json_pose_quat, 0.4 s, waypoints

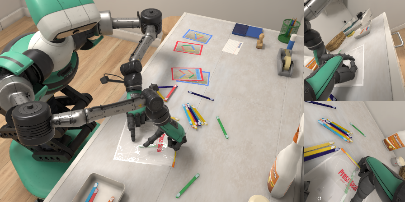R 660 -140 4, -18 -16 -97, 89 39 -23, 70, tips -1 -28 113, 17 70 108, 6 43 74, -10 41 66, -21 39 60. L 520 -104 -6, 13 -20 -97, -55 80 -24, 0, tips 32 -78 94, 29 -109 121, 6 -40 64, -10 -38 58, -22 -38 55. Camera 856 -777 821, -27 68 -68, 92 39 2
{"right": {"position": [0.660, -0.140, 0.004], "rotation": [0.032, -0.538, -0.834, 0.119], "gripper": 0.070, "thumb": [-0.001, -0.028, 0.113], "index": [0.017, 0.070, 0.108], "middle": [0.006, 0.043, 0.074], "ring": [-0.010, 0.041, 0.066], "little": [-0.021, 0.039, 0.060]}, "left": {"position": [0.520, -0.104, -0.006], "rotation": [0.031, -0.296, 0.948, -0.116], "gripper": 0.000, "thumb": [0.032, -0.078, 0.094], "index": [0.029, -0.109, 0.121], "middle": [0.006, -0.040, 0.064], "ring": [-0.010, -0.038, 0.058], "little": [-0.022, -0.038, 0.055]}}

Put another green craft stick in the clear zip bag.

{"right": {"position": [0.685, -0.132, 0.005], "rotation": [0.033, -0.537, -0.834, 0.119], "gripper": 0.069, "thumb": [-0.002, -0.028, 0.113], "ring": [-0.010, 0.040, 0.066]}, "left": {"position": [0.521, -0.104, -0.008], "rotation": [0.031, -0.296, 0.948, -0.114], "index": [0.029, -0.107, 0.122], "middle": [0.005, -0.041, 0.064], "little": [-0.022, -0.038, 0.056]}}
